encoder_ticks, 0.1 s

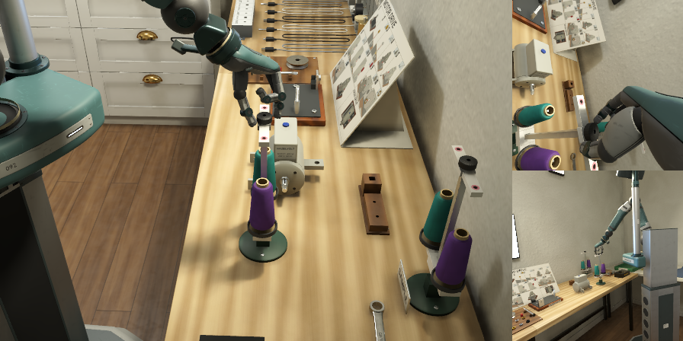R joints -42 11 130 -2 -31, 423 317 323, 32 -14 -94, 41 91 0, 22, tips 15 21 124, 15 73 126, 7 43 74. Torso joints 762. Base. Camera 914 -401 848, -46 65 -60, 81 58 0
1574,2167,3524,2027,1694,22,15,21,124,15,73,126,7,43,74,762,0,0,2048

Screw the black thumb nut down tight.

1574,2167,3524,2027,1694,14,15,26,124,15,66,126,7,44,73,762,0,0,2048
